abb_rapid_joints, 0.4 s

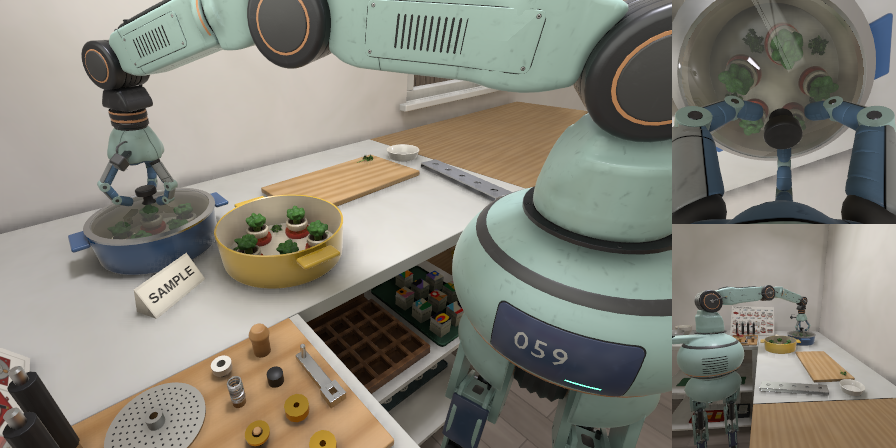R joints 77 75 29 5 69 -3, 163 -725 102, 4 -11 -99, 26 -96 11, 50, tips 0 -33 134, 29 16 134, -28 17 133. Torso joints 316. Base. Camera 481 -28 395, -71 -52 -48, -57 82 -4
MoveAbsJ [76.9,74.5,29.0,5.3,68.9,-3.2], vmax, fine, tool0;
g_MoveTo 50.3;
Set_thumb [0.0,-33.3,133.6];
Set_index [28.9,16.2,133.9];
Set_middle [-28.4,16.8,133.4];
Set_torso [316.4];
Set_base [0.0,0.0,0.0];

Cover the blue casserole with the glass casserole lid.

MoveAbsJ [78.2,68.6,35.7,5.4,67.8,-4.6], vmax, fine, tool0;
g_MoveTo 50.5;
Set_thumb [0.0,-32.9,134.6];
Set_index [29.5,16.3,133.8];
Set_middle [-28.1,16.7,133.5];
